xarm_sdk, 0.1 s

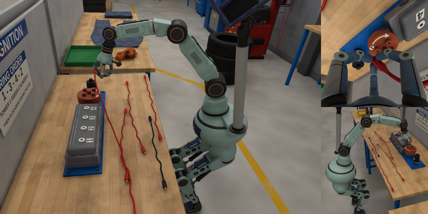R 601 -113 206, 26 10 -96, 87 41 28, 13, tips 0 -13 128, 14 4 131, -15 6 131. Base. Camera 514 1176 834, -17 -82 -54, -98 16 6
arm.set_servo_cartesian([600.7, -112.6, 206.2, 163.8, 1.2, 115.2])
arm.set_gripper_position(79)
arm.move_thumb(0.0, -13.4, 127.5)
arm.move_index(13.8, 3.7, 131.4)
arm.move_middle(-15.0, 6.2, 131.1)
base.move(0.0, 0.0, 0.0)

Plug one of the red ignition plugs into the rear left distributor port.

arm.set_servo_cartesian([556.2, -139.6, 205.9, 173.6, 5.8, 119.8])
arm.set_gripper_position(0)
arm.move_thumb(0.0, -12.6, 127.2)
arm.move_index(4.0, 4.2, 126.3)
arm.move_middle(-5.8, 2.3, 125.9)
base.move(-0.2, 0.1, 0.0)
